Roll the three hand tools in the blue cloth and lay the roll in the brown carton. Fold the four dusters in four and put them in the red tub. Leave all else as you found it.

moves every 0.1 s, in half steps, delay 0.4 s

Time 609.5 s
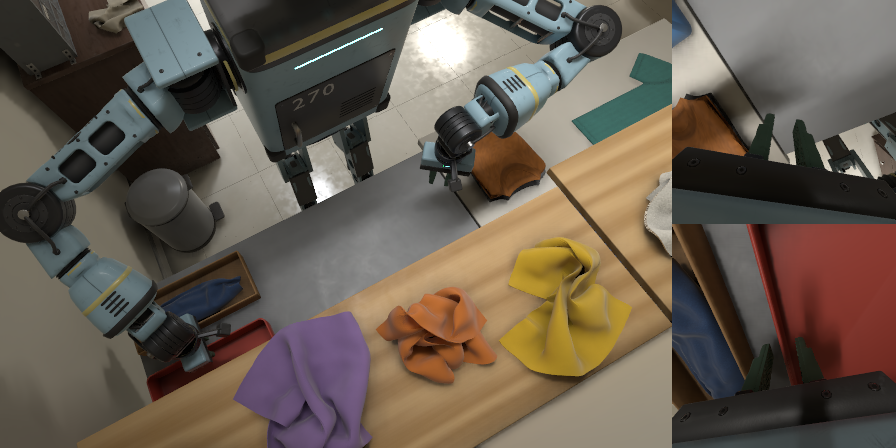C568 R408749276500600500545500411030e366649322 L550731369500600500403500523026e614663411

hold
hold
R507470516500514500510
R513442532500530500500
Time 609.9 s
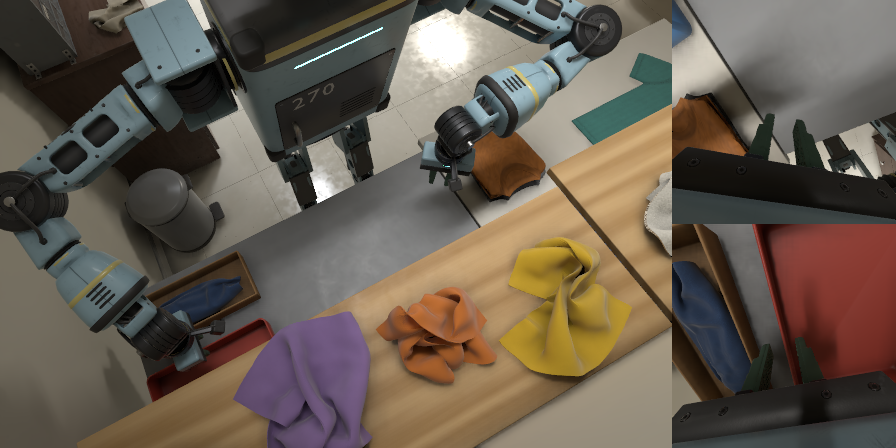C568 R408741276500600500545500411030e363647325 L550731369500600500403500523026e614663411

R517430533500534500500
R518432528500534500500
R520434520497534497500
R521436515497534495500
R521436512497534495500
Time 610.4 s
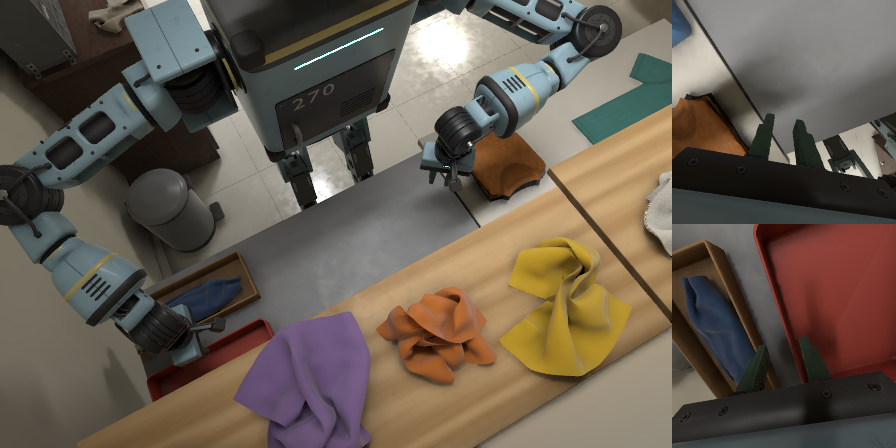C568 R410734279500600500535500406040e360645328 L550731369500600500403500523026e614663411

R522436511495532493500
R521436510495532493500
R521436510495534493500
R521436510494534495500
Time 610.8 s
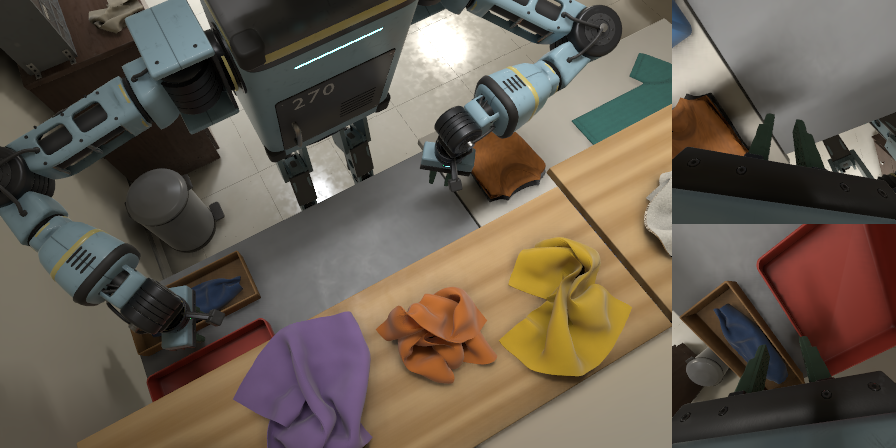C568 R414720284502600498510497400040e356643334 L550731369500600500403500523026e614663411

R521434510495532496500
R522432511497532495500
R525430508495532493500
R526426506495532491500
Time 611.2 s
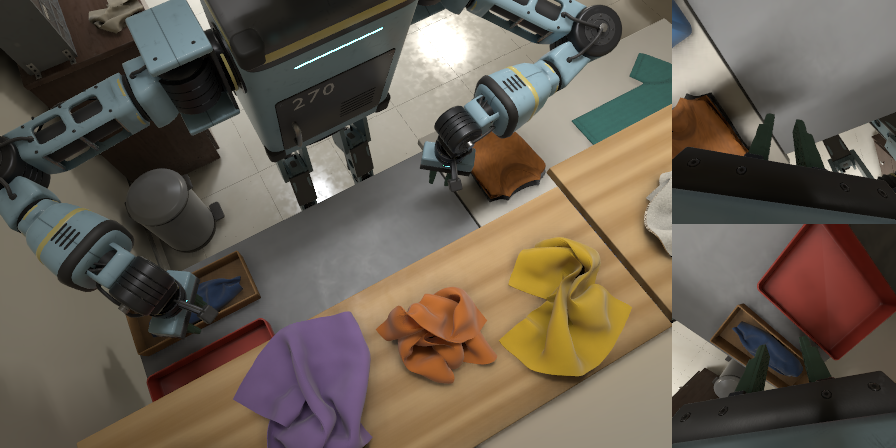C568 R419705286505600493484494402040e354642337 L550731369500600500403500523026e614663411

R529420503495532488500
R531416500495532488500
R535412496493532489500
R536414491493530489500
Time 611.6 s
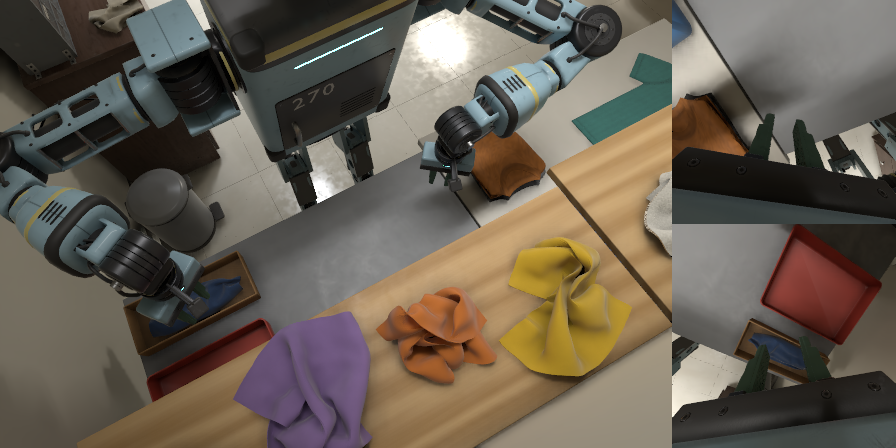C568 R423690288507599487460491409040e354640337 L550731369500600500403500523026e614663411

R537418487495530488500e525472464
R537424484496532489500
R536430478495530491500
R543438468495524491500
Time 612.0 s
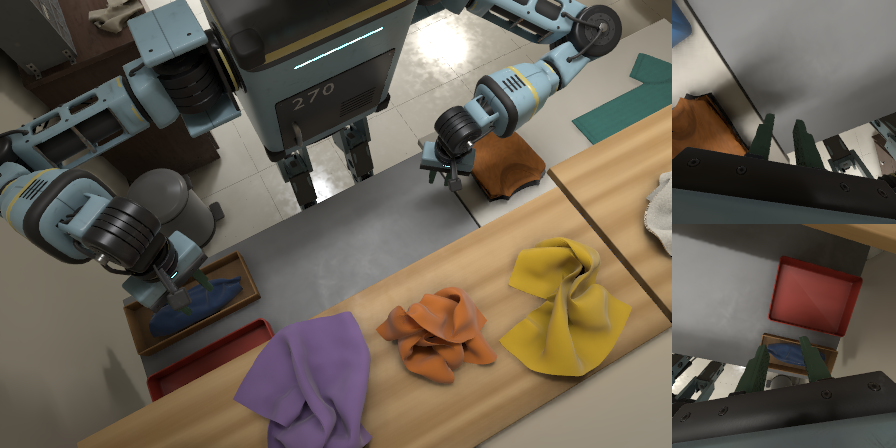C568 R429674289511598481440491420040e357638333 L550731369500600500403500523026e614663411

R550440453496520489500
R556446437496518489500
R557458425495518491500e559466458
R553474419494516492500
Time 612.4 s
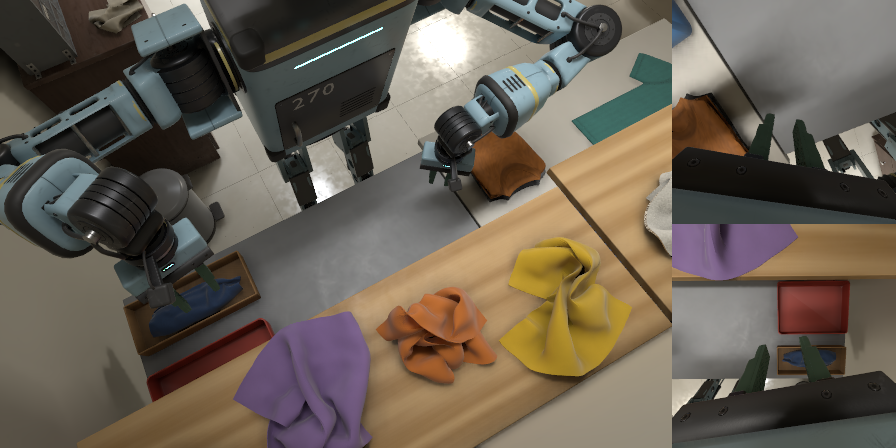C568 R438654285514595473421494439040e364632324 L550731369500600500403500523026e614663411

R547490416494514492500
R544508414495512491500
R541518417494512492500
R524514450
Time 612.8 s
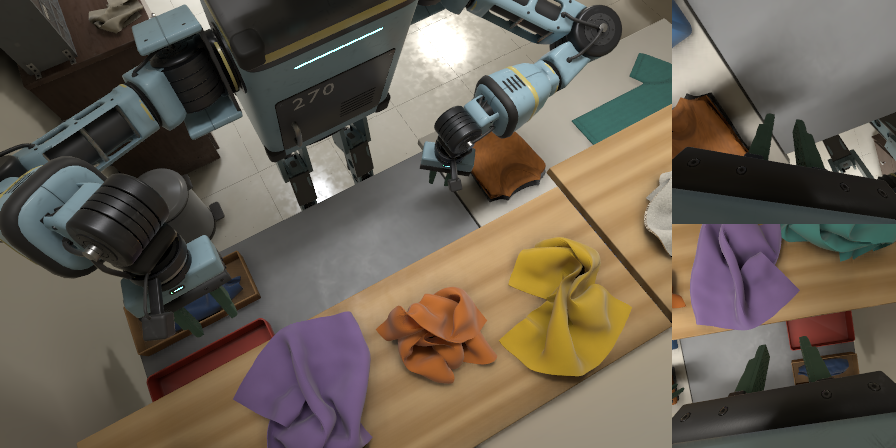C568 R450642272516593468412499452040e376625315 L550731369500600500403500523026e614663411

R507506482497502497500
hold
hold
hold
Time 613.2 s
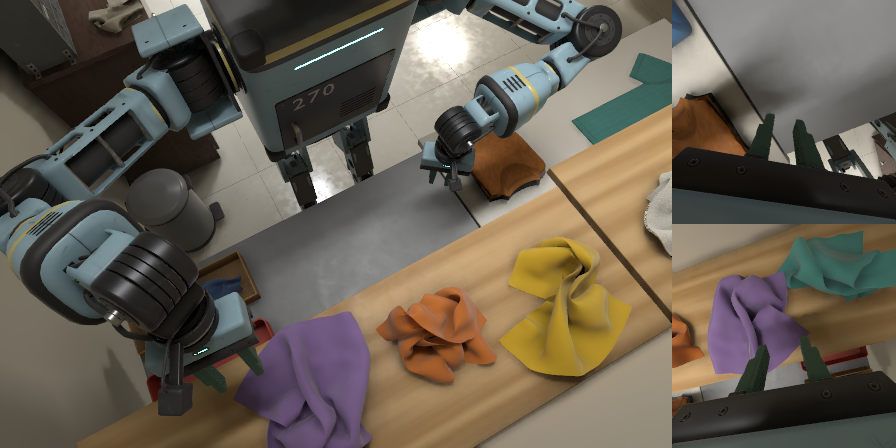C568 R460643254519591463408503461040e387623308 L550731369500600500403500523026e614663411

hold
hold
R500500500
hold
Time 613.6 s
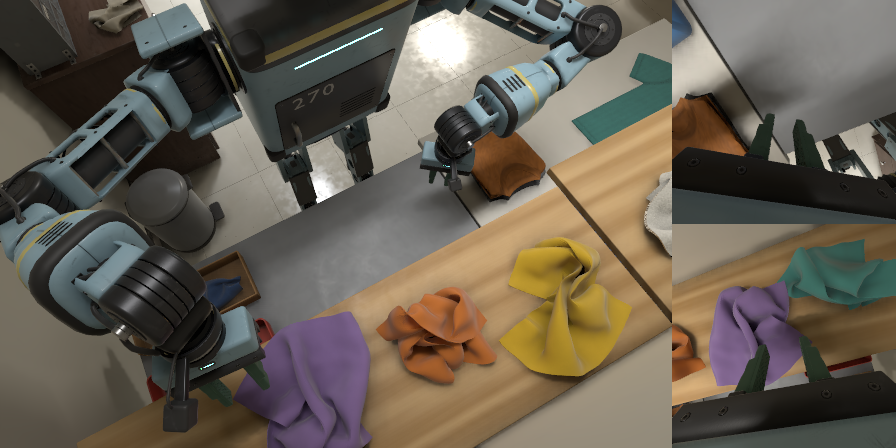C568 R461643252519591462408504462040e388624307 L550731370500600500403500523026e614663411

hold
R492516501512504505495
R482532503524508509500
R480540502528510510495e516498493
R483540501528508510495
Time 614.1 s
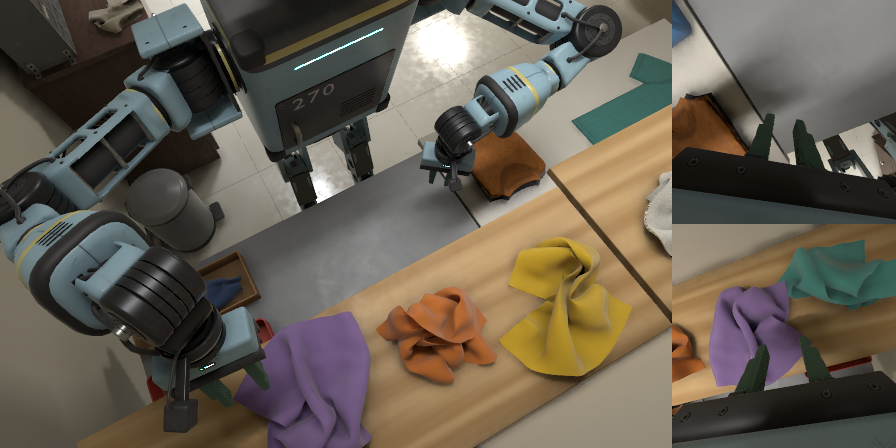C568 R461643251519590462408504462040e388624307 L550731369500600500403500523026e614663411

R486538501525508511496
R489542501527510512500
R492540501527510512500
R494538500522508511500
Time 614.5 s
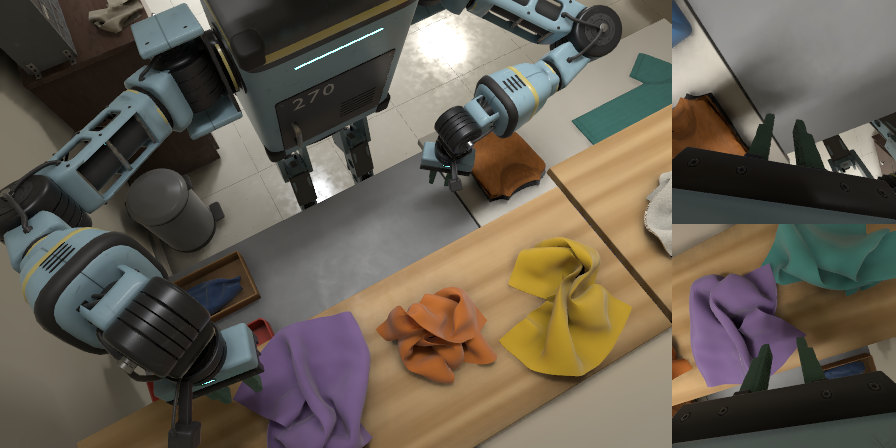C568 R458649252513596475406504467033e391624306 L550731369500600500403500522026e614663411

R497524500512504507500
hold
R500500500502500501500
hold
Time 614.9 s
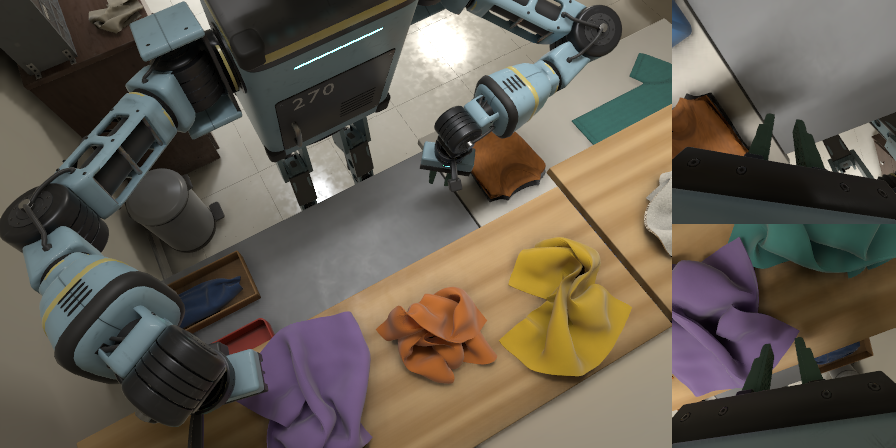C568 R456659252502600496403501475029e397625303 L550731369500600500403500523026e614663411

hold
R500506497
R498512496
R498516496
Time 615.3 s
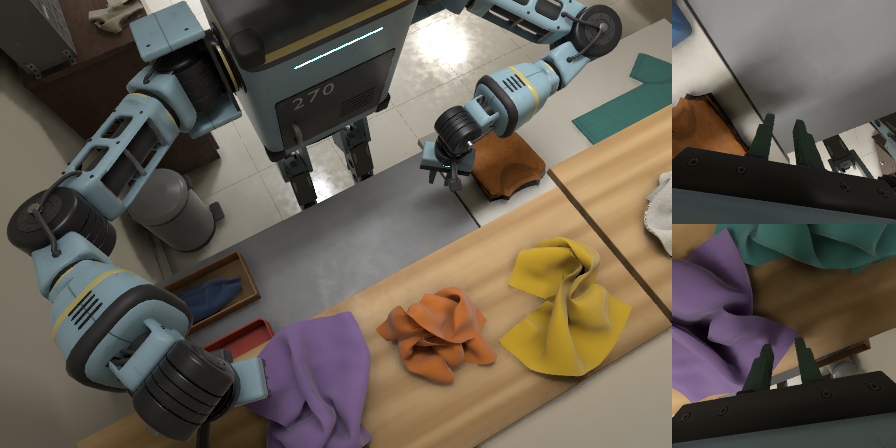C568 R455661252500600500403500476029e399626302 L550731369500600500403500523026e614663411

R500514497
R500508497
hold
hold
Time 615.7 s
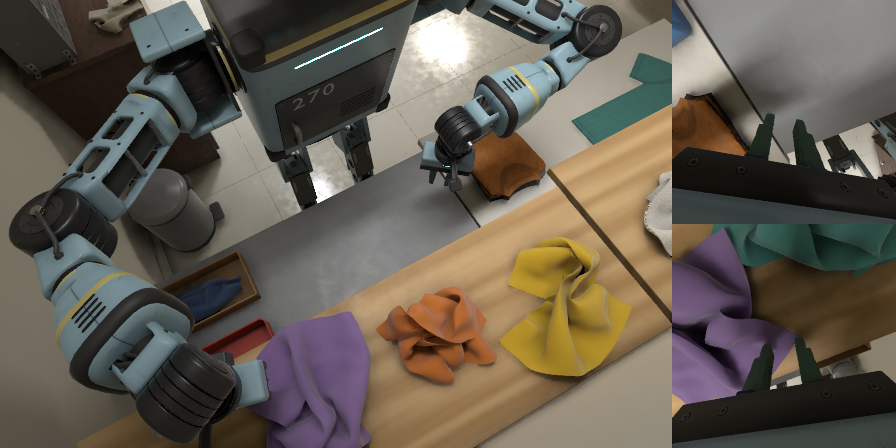C568 R455662252500600500403500476029e400626302 L550731369500600500403500523026e614663411

hold
hold
hold
R502498501
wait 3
R500502500
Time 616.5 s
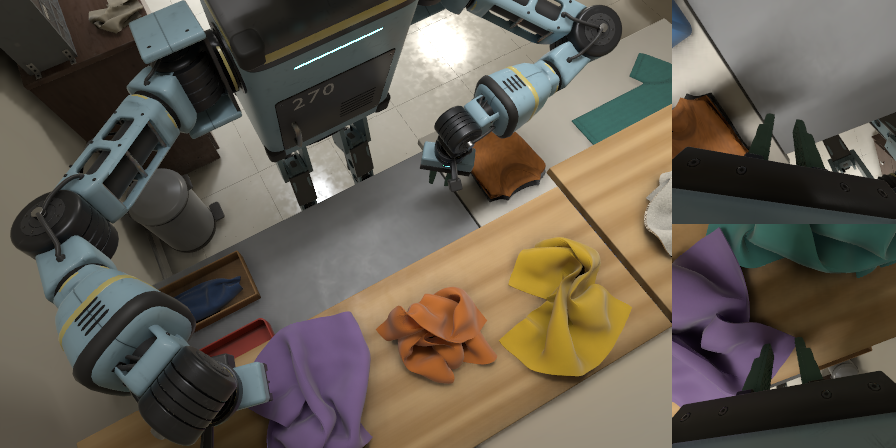C568 R455664251500600500403500476029e399627302 L550731369500600500403500523026e614663411

R500504500
R500506500
R500508500
R498508499
R497506500
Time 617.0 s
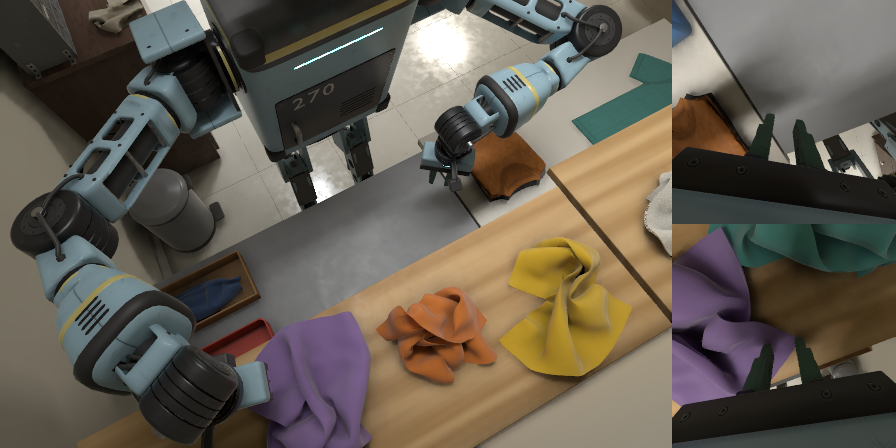C568 R455664251500600500403500476029e399627302 L550731369500600500403500523026e614663411

R499506502
R500508500
hold
hold
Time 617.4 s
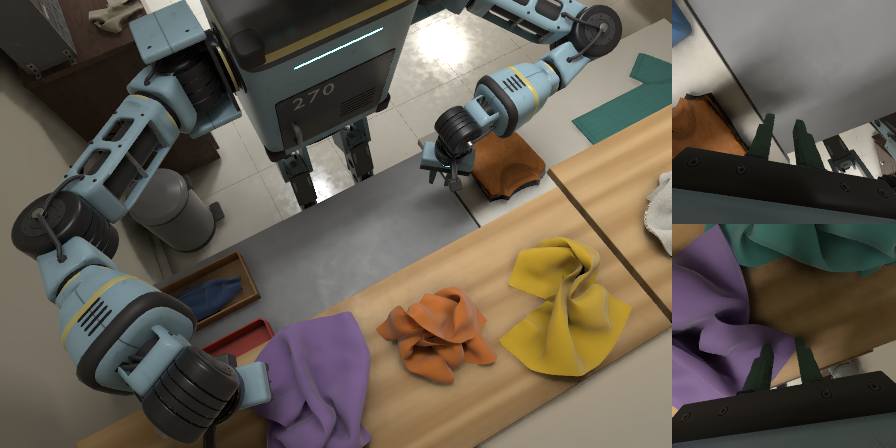C568 R455665251500600500403500476029e399628302 L550731369500600500403500523026e614663411

R498508499500500500494
R498506499
R498506499500500500494
hold
R498506499502500501494
hold
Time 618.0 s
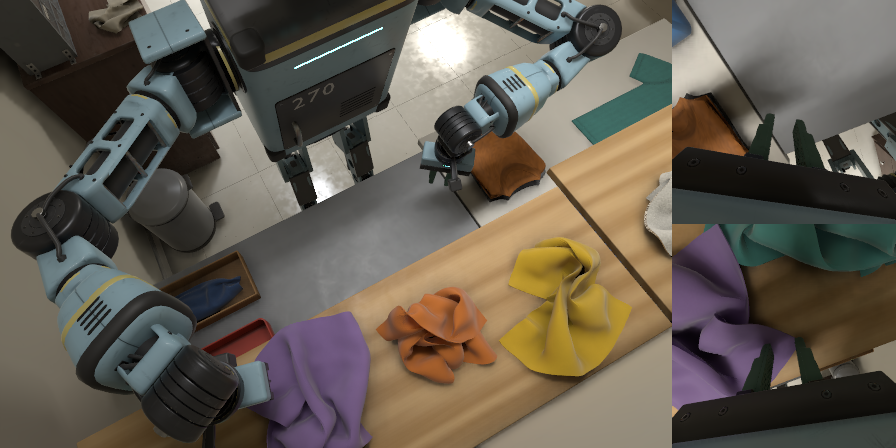C568 R455666251500600500403500476025e399628302 L550731370500600500403500523026e614663411

R500506500500500500495
hold
R497506500500500500497
hold
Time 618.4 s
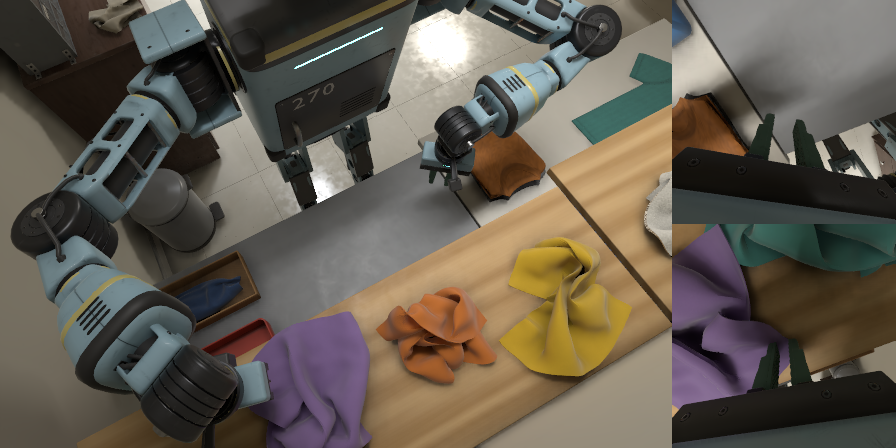C568 R455666251501600500403500476014e399628302 L550731370500600500403500523026e614663411

hold
hold
R498508499
hold
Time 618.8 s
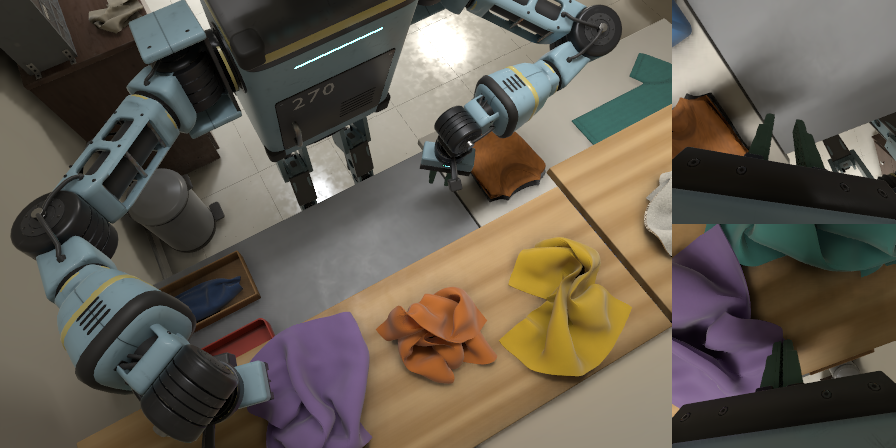C568 R455665251501600500403501476000e399628302 L550731370500600500403500523026e614663411

hold
R498506499
hold
hold
hold
R498508499
hold
hold
R498506499
hold
R498508499
hold
hold
R498506499
hold
hold
R498508499
hold
hold
hold
hold
R498506499
hold
hold
R498508499
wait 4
R498506499
hold
R498508499
hold
hold
hold
R498506499
hold
R498508499
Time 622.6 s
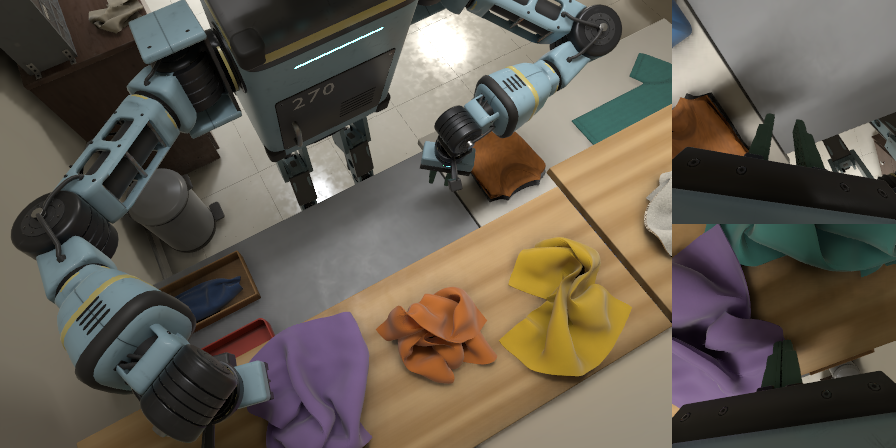C568 R455665251501600500403501476000e399628302 L550731370500600500403500523026e614663411

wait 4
R498506499
hold
R498508499
hold
hold
hold
R499490502
R497480503500500503500
R497472503
R497472503
R499470502
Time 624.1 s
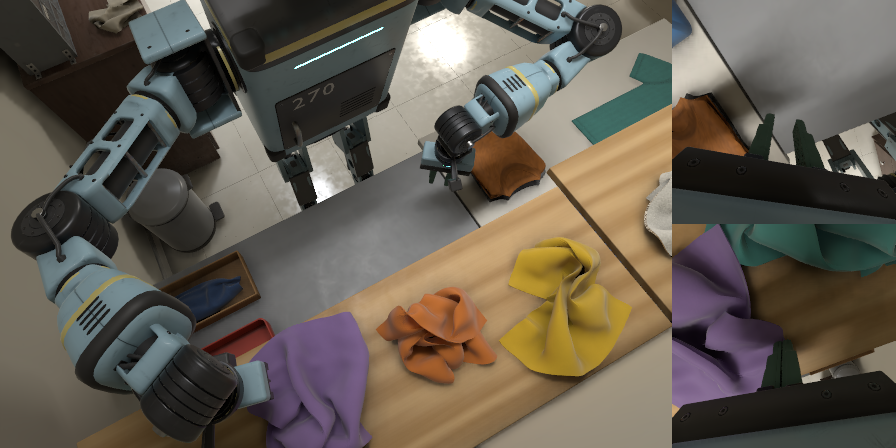C568 R455665251501600500403500476000e399628302 L550731370500600500403500523026e614663411

R499472502502500501500
R499484502
hold
hold
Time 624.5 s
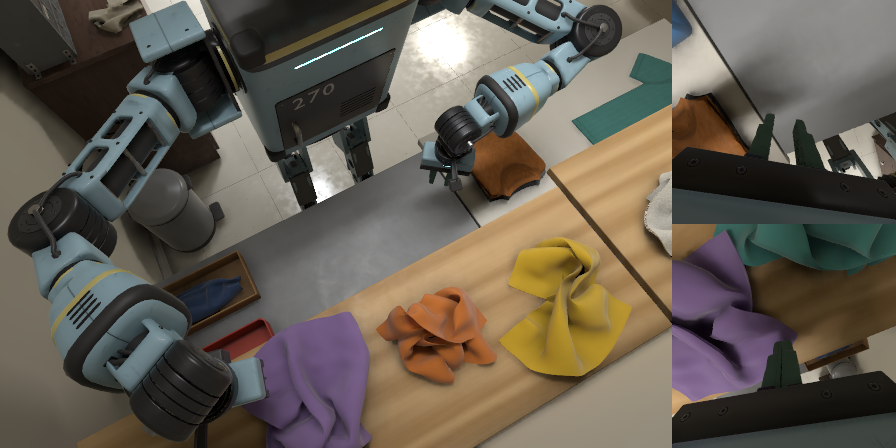C568 R455659252500600500403500476000e399626302 L550731369500600499403500523026e614663411

R500500500500484500540
R501500498500470500540
R501502498500464500540
R501502498500464500528
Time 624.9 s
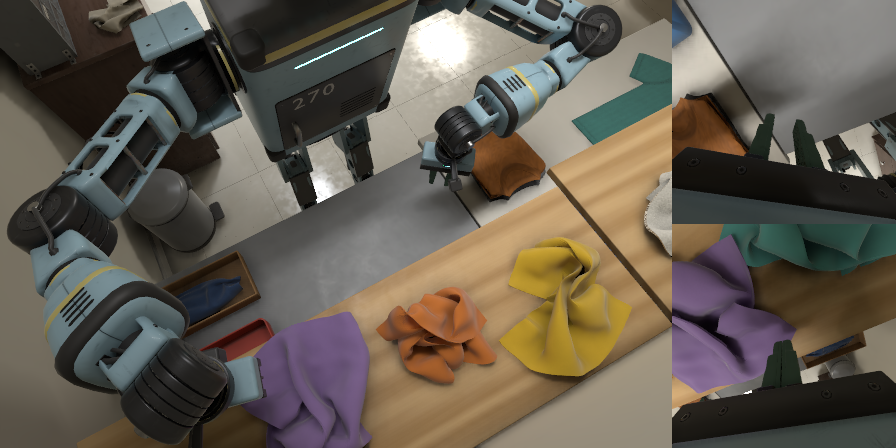C568 R455656252499600500403499476000e400624302 L550731369500600500403500523026e614663411

R501500498500464500500
R503500497502464501500
R501500496502464501500e504492501
R500500497500466500500
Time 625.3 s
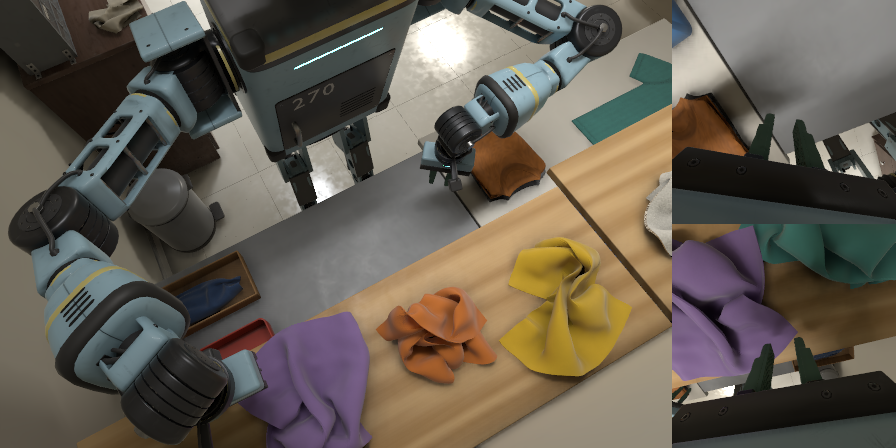C568 R455656252499600500411499455035e401625302 L550731369500600500403500523026e614663411

R501500498500466500500
R501502498500464500500
R501500498500464500500
R501500498500464500500
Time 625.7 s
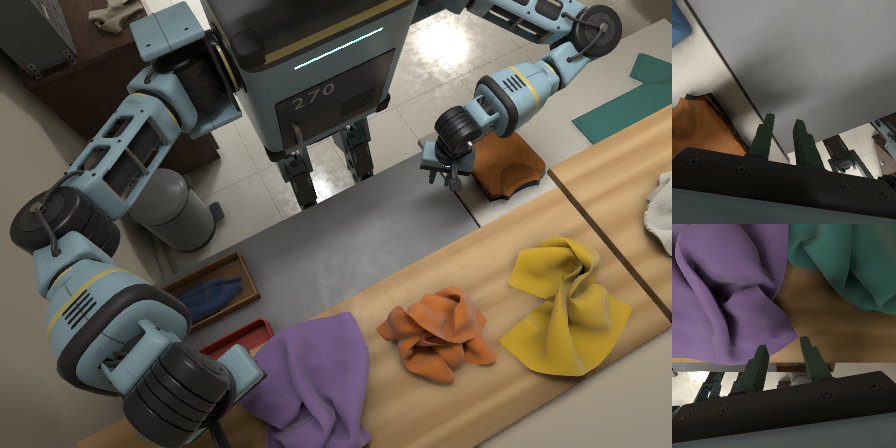C568 R455656251499600500424499435041e402624301 L550731369500600500403500523026e614663411

R501500498500464500500
R500500497502464501500
R501500496502466501500
R503502497500466500500
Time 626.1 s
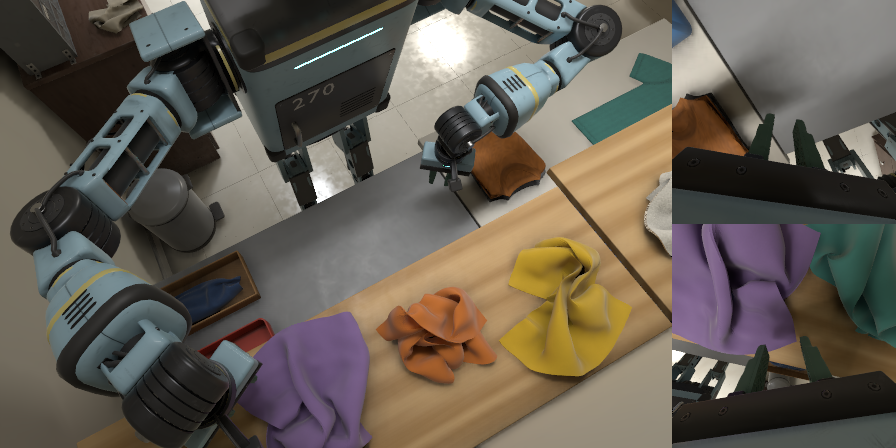C568 R455656251499600500444499417041e402624301 L550731369500600500403500523026e614663411

R501502498500464500500
R501500498500464500500
R503500497500464500500
R503502497500464500500e502494501
